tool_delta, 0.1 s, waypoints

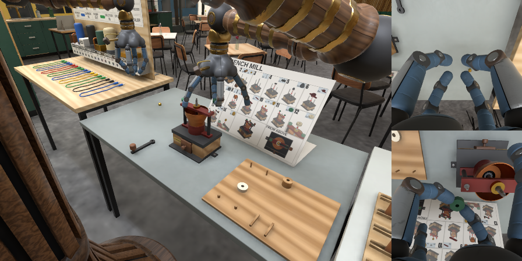R 76 333 744, 0 100 0, -7 0 100, 20, tips 0 -19 162, 116 0 177, 0 20 162, -116 0 177. L -293 294 1033, 0 100 0, -100 0 -5, 31, tips 0 25 179, 25 0 179, 0 -25 179, -25 0 178. Base. Camera 1343, 0 52 85, 100 0 0

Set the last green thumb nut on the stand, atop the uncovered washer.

R512514509499500501486t500507495i500500500m499487492r500500500 L500500500500500499499t500500499i500500500m500500500r500500500 B500500499
